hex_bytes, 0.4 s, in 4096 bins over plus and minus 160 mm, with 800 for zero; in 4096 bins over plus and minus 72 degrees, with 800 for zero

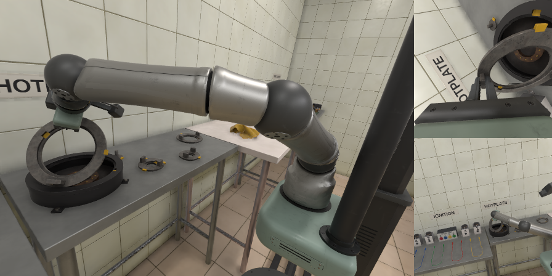R -347 151 497, -52 53 67, 4 80 -60, 11. Base. Camera 1213, 3 33 94, 100 -10 0

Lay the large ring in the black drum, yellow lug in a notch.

8B880C9657127FC885FFF800800800
